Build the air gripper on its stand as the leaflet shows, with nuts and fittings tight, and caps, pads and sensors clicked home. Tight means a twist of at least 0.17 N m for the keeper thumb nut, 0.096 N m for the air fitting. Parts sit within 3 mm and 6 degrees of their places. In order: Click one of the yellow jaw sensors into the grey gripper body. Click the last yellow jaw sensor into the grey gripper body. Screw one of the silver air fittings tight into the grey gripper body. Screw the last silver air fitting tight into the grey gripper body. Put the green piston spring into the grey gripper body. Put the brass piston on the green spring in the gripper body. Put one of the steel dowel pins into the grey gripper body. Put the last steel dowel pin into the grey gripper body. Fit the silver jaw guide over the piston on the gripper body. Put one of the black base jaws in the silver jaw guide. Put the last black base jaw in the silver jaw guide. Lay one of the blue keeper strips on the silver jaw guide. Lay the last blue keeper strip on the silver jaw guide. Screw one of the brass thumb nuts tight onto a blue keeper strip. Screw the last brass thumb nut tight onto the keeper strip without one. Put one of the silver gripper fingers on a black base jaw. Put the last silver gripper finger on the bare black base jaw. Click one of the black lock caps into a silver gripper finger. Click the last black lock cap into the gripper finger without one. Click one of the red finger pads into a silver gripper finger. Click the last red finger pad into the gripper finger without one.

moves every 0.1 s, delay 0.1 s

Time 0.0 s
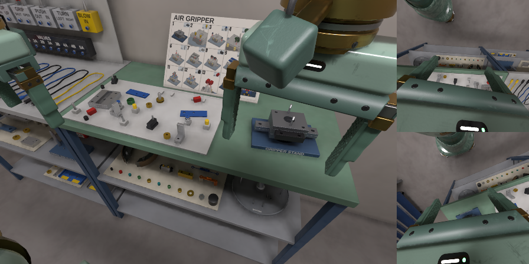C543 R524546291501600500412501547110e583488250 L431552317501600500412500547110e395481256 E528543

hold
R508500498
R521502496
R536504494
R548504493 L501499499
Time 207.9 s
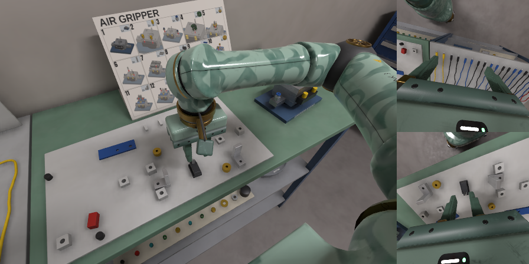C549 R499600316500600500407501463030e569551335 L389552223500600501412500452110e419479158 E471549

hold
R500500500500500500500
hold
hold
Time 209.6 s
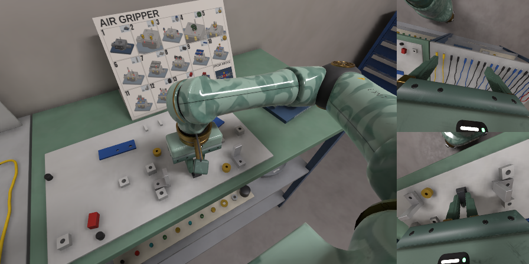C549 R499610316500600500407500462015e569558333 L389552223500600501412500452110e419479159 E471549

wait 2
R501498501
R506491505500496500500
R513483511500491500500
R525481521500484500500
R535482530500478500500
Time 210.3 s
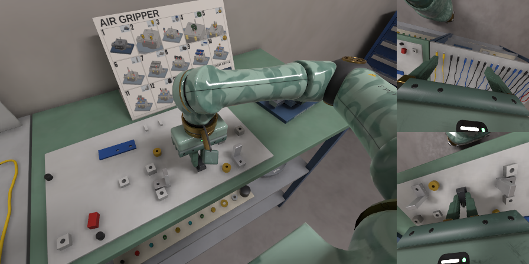C549 R504604321500600500413500450015e576554332 L389552223500600501412501452110e419479159 E471549

R540484534500475500500
R540484535500473500500
R539483535501473500500
R540483535501473500500
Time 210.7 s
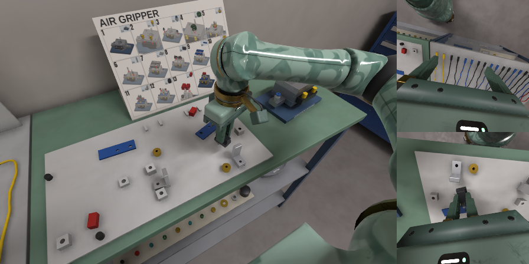C549 R521597336499600500439499421015e593550326 L389552223500600501412501452110e419479158 E471549

R540484535501474499500
R540484535501474499500e520495487
R540483535501473500500
R540483535501473500500
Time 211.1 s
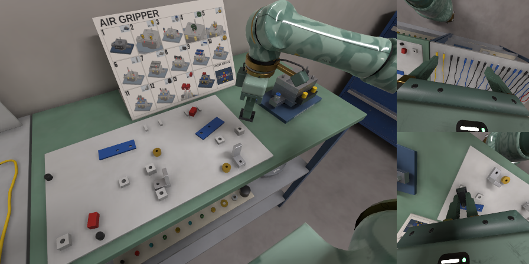C549 R539590351499600500474500404015e603548319 L389552223500600501412501452110e419479158 E471549

R539483535501473499500
R539484535501473499500
R539484534501474500500
R539484534501474500500
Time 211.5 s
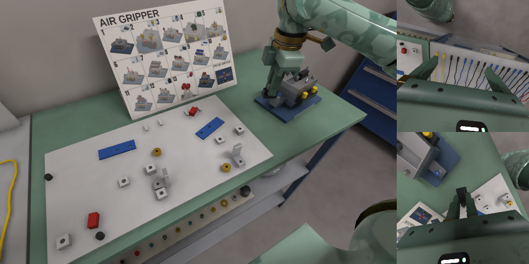C549 R558583368499600499518499402015e606545317 L389552223500600501412501452110e419479158 E471549

R540483535501473500500
R538485535502474499500
R534492532502477499500
R527502525501481499500
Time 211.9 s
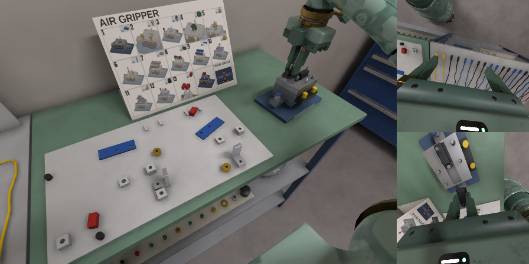C549 R572578380499600499548500412015e603545319 L389552223500600501412500452110e419479158 E471549

R517511515501488499500
R506515506
R501511501501499500500
hold
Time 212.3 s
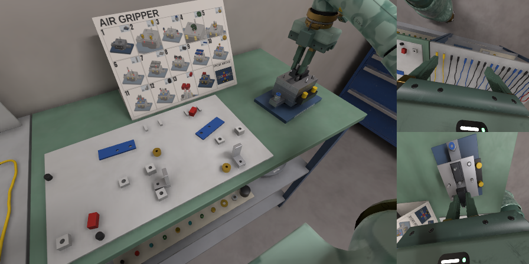C549 R576583384500600500558500418015e602548320 L389552223500600501412500452110e419479158 E471549

hold
hold
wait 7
R500503500
R500508500
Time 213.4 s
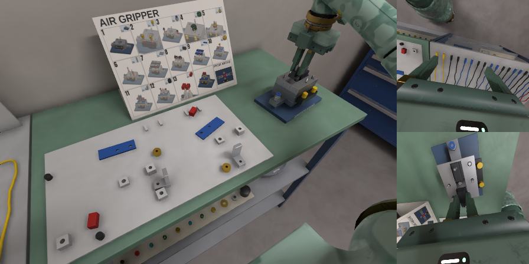C549 R576584384500600500558500418015e602548320 L389552223500600501412500452110e419479158 E471549

R500508500
R500506500
R499505500
R500504499
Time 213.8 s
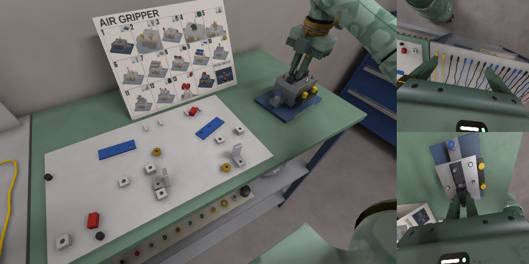C549 R576587384500600500558500418015e602550319 L389552223500600501412500452110e419479158 E471549

R500502499
hold
hold
hold
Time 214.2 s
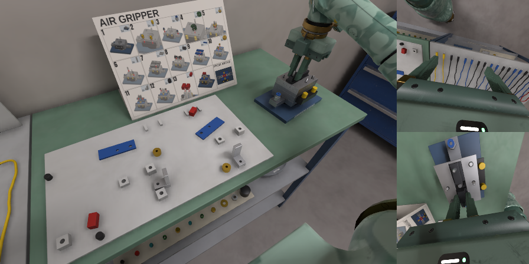C549 R576588384500600500558500418015e602550319 L389552223500600501412500452110e419479158 E471549

hold
R500504500
R500507500
R500505500
hold
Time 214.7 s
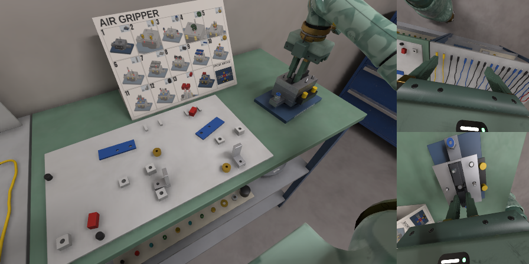C549 R576590384500600500558500418015e603551319 L389552223500600501412500452110e419479159 E471549

hold
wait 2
R500500500500499500510
R500500500500499500509
R500499500500500500500
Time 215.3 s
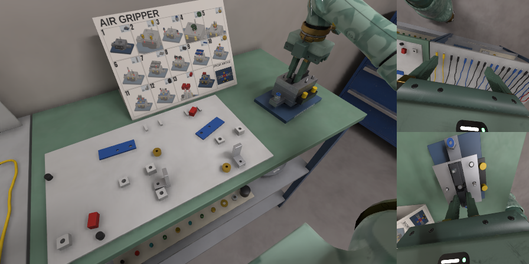C549 R576590384500600500558500419025e602551319 L389552223500600501412500452110e419479158 E471549

R500499499
R500497499
R500487499
R499476499500501500500
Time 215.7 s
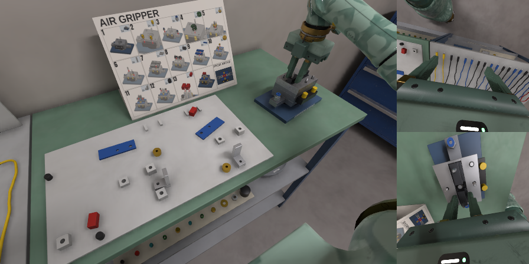C549 R576589384500600500558500419024e602550319 L389552223500600501412500452110e419479158 E471549

R492473496500505500500
R484477492500510500540
R476490488500514500540
R471503485499517500540
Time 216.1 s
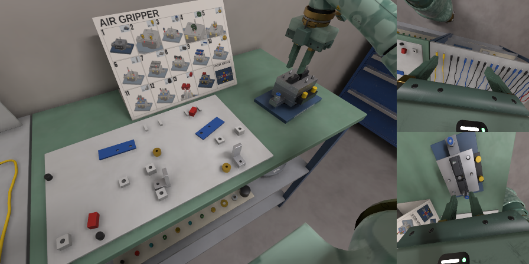C549 R571579382500600501549500413059e602546320 L389552223500600501412500452110e419479159 E471549

R469509484499519500540
R467509484499520501526
R467509484499520501500
R468510484499520500500
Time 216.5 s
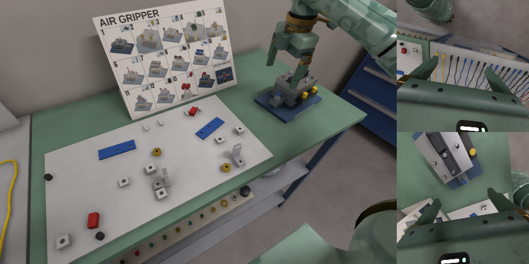C549 R558583375500600500523500403110e601547321 L389552223500600501412500452110e419479158 E471549

R468510485500519500500
R467509485500519501500
R468508484499519501500
R468509484499520500500e486506508
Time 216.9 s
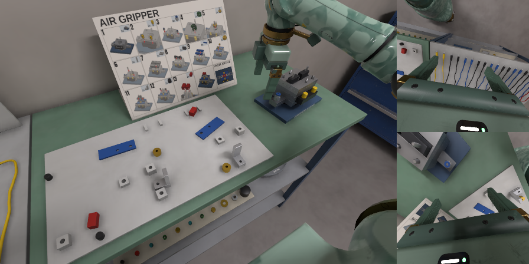C549 R544587369500600500494500400110e597547324 L389552223500600501412500452110e419479158 E471549

R468510484499520500500
R467510484499519501500
R468509484500519501500
R468509484500520500500
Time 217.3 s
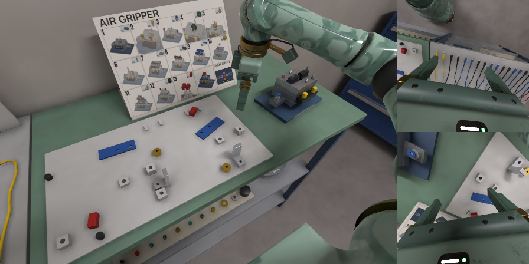C549 R530591362500600500466500406110e590550327 L389552223500600501412500452110e419479158 E471549

R468508484500520500500
R468509485499519500500
R470514486499517500500
R474519487500515501500
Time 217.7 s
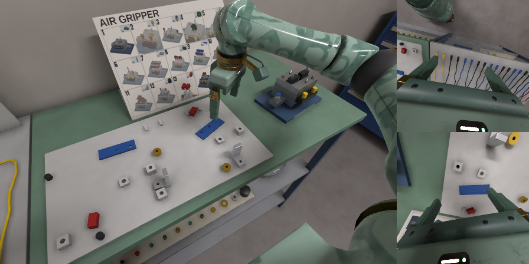C549 R516596356501600500440500420110e582551331 L389552223500600501412500452110e419479159 E471549

R485523492500510501500
R494522496
R499514499500501500500
hold
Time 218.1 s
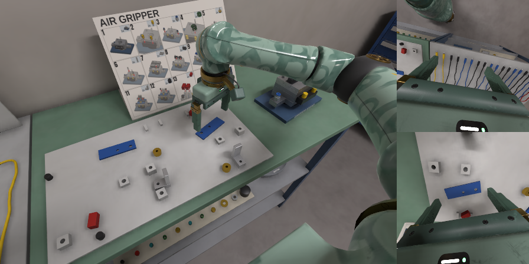C549 R510605353500600500431500428110e579555331 L389552223500600501412500452110e419479158 E471549

hold
hold
hold
R500509500
R500517501
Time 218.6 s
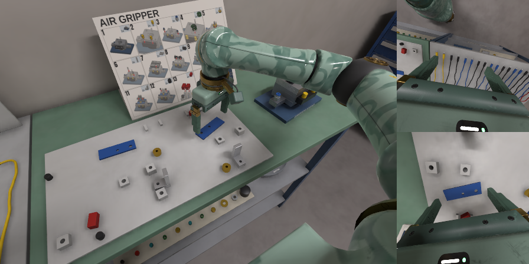C549 R510605353500600500431500428110e579556331 L389552223500600501412500452110e419479158 E471549

R500519500
R500516500
R500509500
hold
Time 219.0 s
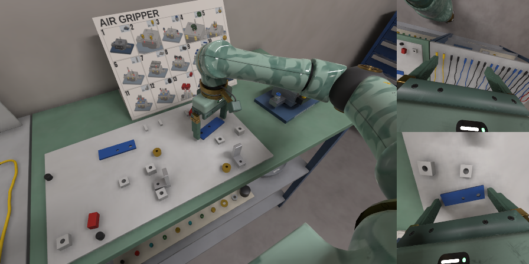C549 R510613353500600500431500428110e578559330 L389552223500600501412500452110e419479158 E471549

hold
R500499500500500500460
R500499500500500500460
R500500500500500500460
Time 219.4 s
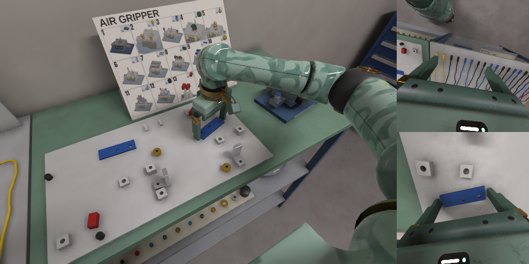C549 R510613353500600500431500428099e578559330 L389552223500600501412500452110e419479158 E471549

R500500499500500500490
R502498500500500500490
R507490503500500500490
R514481508500501501500
R527476516500502500500e519489496
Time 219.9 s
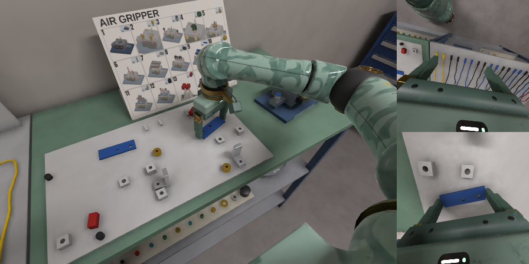C549 R512611354500600500431500428099e581557330 L389552223500600501412500452110e419479158 E471549

R539476522500503500500
R543476525500503500500
R544475526500503500500
R544475526500504499500
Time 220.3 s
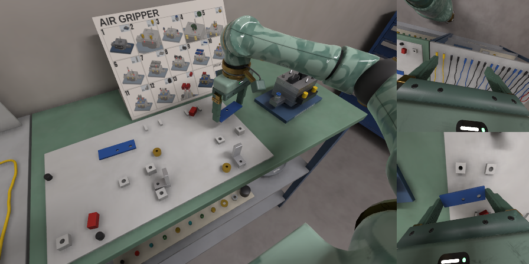C549 R528600364499600500428499431099e591551326 L389552223500600501412500452110e419479158 E471549

R543476526500504499500
R544475526501504500500
R544475526501503500500
R544476525500503500500
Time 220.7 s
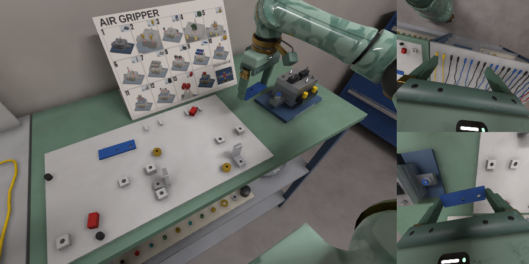C549 R547590375499600500424499435099e597546324 L389552223500600501412500452110e419479158 E471549

R544476526500504499500
R543476526501504499500
R542477525501503499500
R540484523501503499500
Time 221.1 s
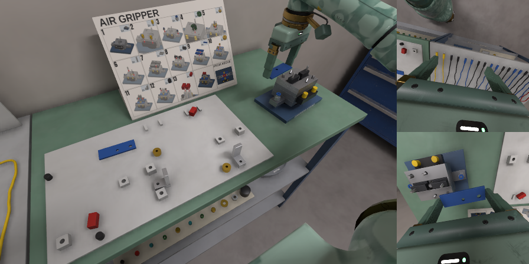C549 R568578387499600499421499439099e597541324 L389552223500600501412500452110e419479158 E471549

R534494520501503499500
R521506513
R507514506
R501511501
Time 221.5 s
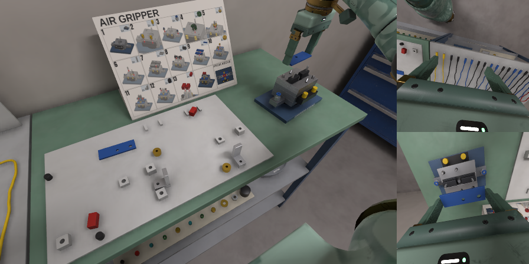C549 R578578393500600500419500441099e595541325 L389552223500600501412500452110e419479158 E471549

R500504500
hold
hold
hold
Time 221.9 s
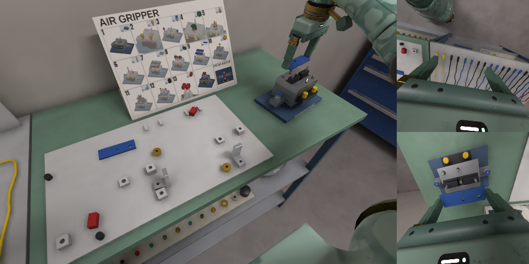C549 R578581393500600500419500441099e595542325 L389552223500600501412500452110e419479158 E471549

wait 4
R499505499
R499511500500501500500
R500513500
R501512500
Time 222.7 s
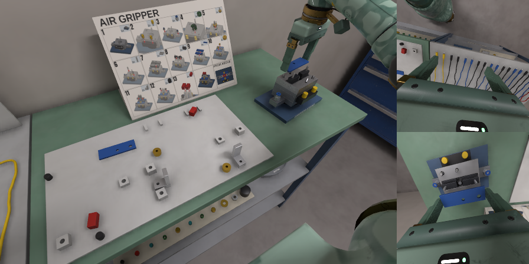C549 R578584393500600500419500442099e596544325 L389552223500600501412500452110e419479158 E471549

R500509500
R500507500
hold
hold
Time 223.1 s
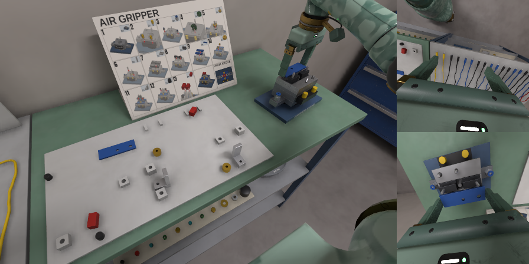C549 R578588393500600500419500442099e596545325 L389552223500600501412500452110e419479158 E471549

hold
R500503499
R501507499
R501507499
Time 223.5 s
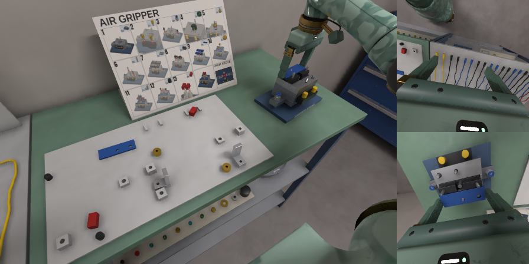C549 R578589393500600500419500442099e596545324 L389552223500600501412500452110e419479158 E471549

R501505499
R500502500
hold
hold
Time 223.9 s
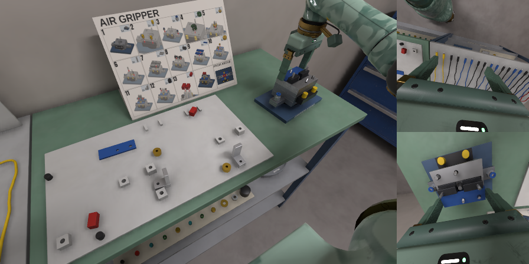C549 R578590393500600500419500442099e596546324 L389552223500600501412500452110e419479159 E471549

R500501500
R500500500500500500510
hold
hold
hold
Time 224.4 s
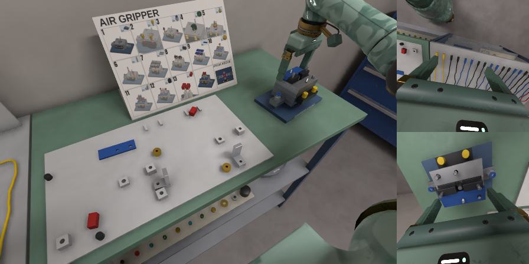C549 R578591393500600500419500442109e596546324 L389552223500600501412500452110e419479158 E471549

R500497499
R499487498
R495477497
R482477491500501501500
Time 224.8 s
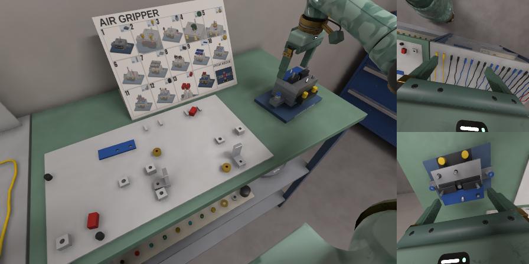C549 R577586393500600500418500442109e596544324 L389552223500600501412500452110e419479158 E471549

R467483485500502500500
R457493480500502500500
R452502478499502500500
R451506477499502500500
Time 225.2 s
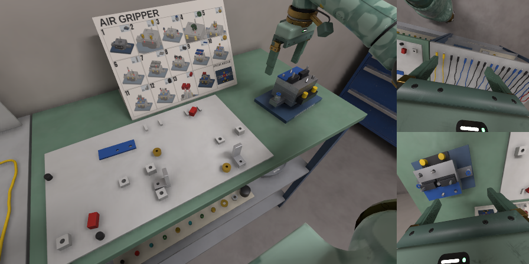C549 R560582385500600501417501444109e596543325 L389552223500600501412500452110e419479159 E471549

R450507476499502500500
R449507476499502501500
R449506477499502501500
R450506477499502501500
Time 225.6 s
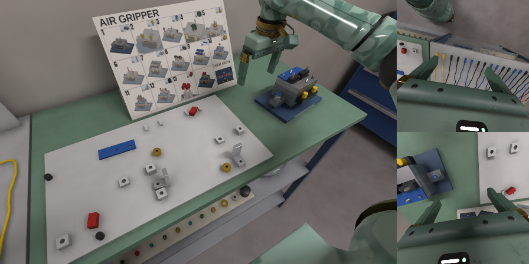C549 R536585374500600500415501447109e591544328 L389552223500600501412500452110e419479158 E471549

R450506477499502501500
R450507477500502500500
R450506477500502500500
R451506477500502501500e469505510
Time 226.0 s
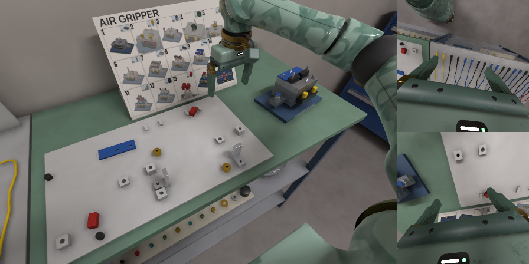C549 R517588366501600500413501450109e580545332 L389552223500600501412500452110e419479158 E471549

R451506477500502500500e466506509
R451506477499502500500
R451506477499502501500
R451506477500502501500
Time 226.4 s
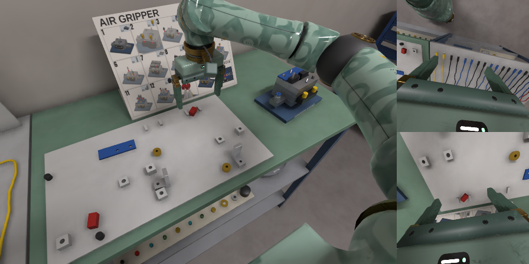C549 R496591356500600500412500453109e564546336 L389552223500600501412500452110e419479158 E471549

R451506477500502500500
R451506477500502500500
R451506477500502501500e456506496
R451506477500502501500
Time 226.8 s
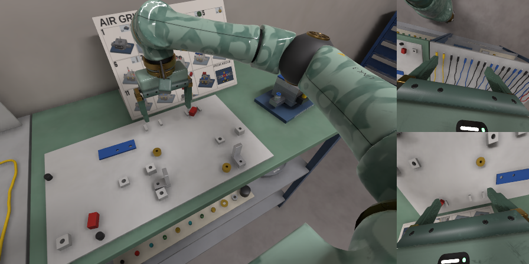C549 R475594346501600500410500456109e546547336 L389552223500600501412500452110e419479158 E471549

R451506477500502501500
R451506478501502501500
R452507478501502501500
R458511481
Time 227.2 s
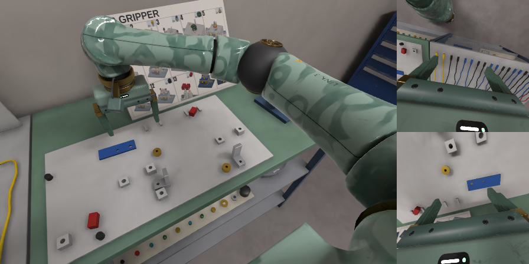C549 R454597337501600500409500459109e525548331 L389552223500600501412500452110e419479159 E471549

R465516484500501501500
R479520491
R492521497
R499514500
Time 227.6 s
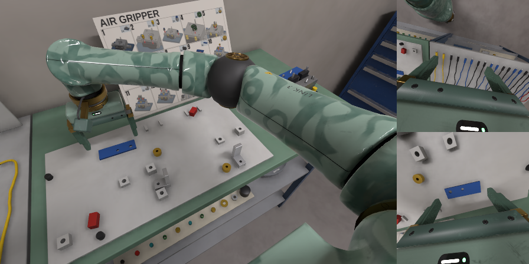C549 R444606332500600500409500460109e516552325 L389552223500600501412500452110e419479159 E471549

hold
hold
hold
hold
hold
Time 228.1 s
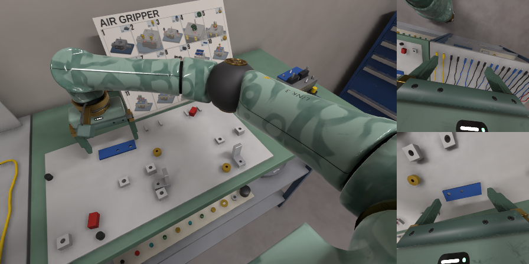C549 R444606332500600500409500459109e516553325 L389552223500600501412500452110e419479158 E471549

hold
R501508501
R501516501
R501518501
R501514500
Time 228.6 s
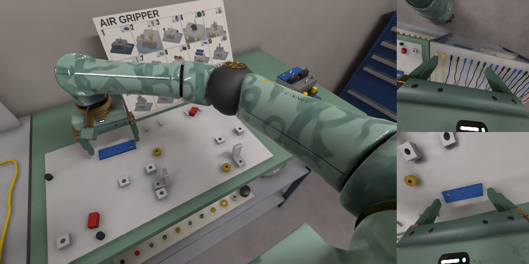C549 R444611333500600500409500459109e516556324 L389552223500600501412500452110e419479159 E471549

R501508500
hold
R500500500500501500460
R500500500500501500460
